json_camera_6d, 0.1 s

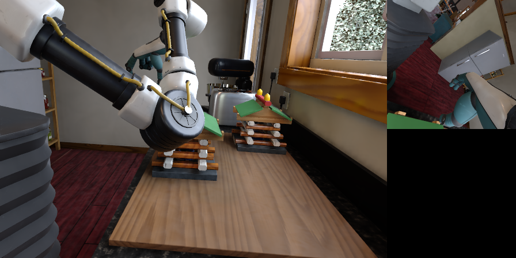R -142 -140 755, -15 81 56, -96 -26 13, 70, tips 15 4 125, 23 89 126, 6 89 125, -10 40 66, -22 39 59. Base. Camera 366, 6 -96 -28
{"arm": {"position": [-0.142, -0.140, 0.755], "rotation": [-0.251, 0.518, -0.818, -0.957, -0.260, 0.129], "gripper": 0.070, "thumb": [0.015, 0.004, 0.125], "index": [0.023, 0.089, 0.126], "middle": [0.006, 0.089, 0.125], "ring": [-0.010, 0.040, 0.066], "little": [-0.022, 0.039, 0.059]}, "base": [0.000, 0.000, 0.000]}

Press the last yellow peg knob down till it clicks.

{"done": true}
